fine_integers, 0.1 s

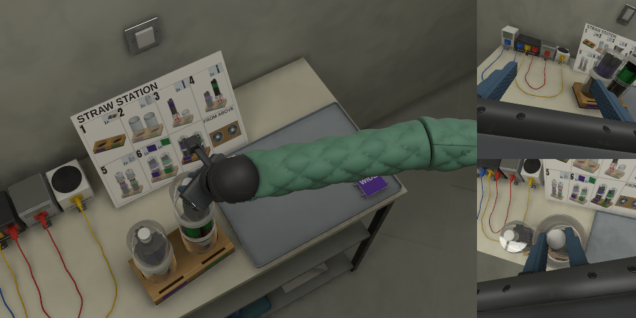R 863 28 361, 57 18 -80, 32 -95 1, 26. L 656 419 244, 97 -19 -12, -18 -98 8, 110. Base. Camera 379 234 1407, 39 -27 -88, -59 -81 -2
86276,2834,36117,-28565,-4785,-9539,2617,65582,41920,24435,22210,-1247,19461,11000,0,0,0

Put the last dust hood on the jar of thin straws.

86307,2833,33155,-28569,-4792,-9524,1452,65595,41884,24436,22208,-1258,19475,11000,-7,21,1
